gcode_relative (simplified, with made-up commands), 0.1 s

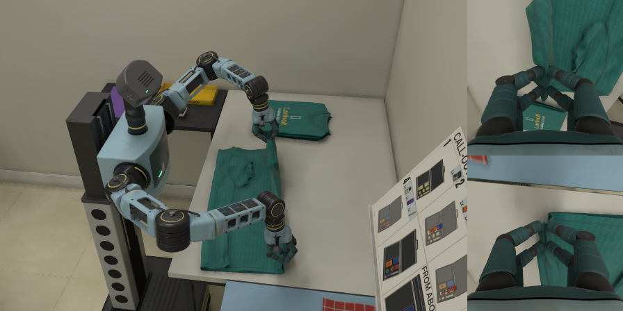R 569 -236 68, 21 0 -98, -97 -8 -21, 3, tips 19 -10 129, 19 9 129, -19 8 129, -19 -8 129. L 472 242 186, 21 0 -98, -97 -8 -21, 0, tips 19 8 128, 19 -8 129, -19 -8 129, -19 8 128. Base. Camera 597 -1275 1270, -14 78 -61, 99 15 -3

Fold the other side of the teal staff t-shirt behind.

T1 G91 G1 X-2.2 Y0.0 Z-0.1 A0.0 B0.0 C0.0 S0.0
T2 G91 G1 X-5.4 Y-0.4 Z-1.2 A0.1 B0.3 C0.0 S0.0
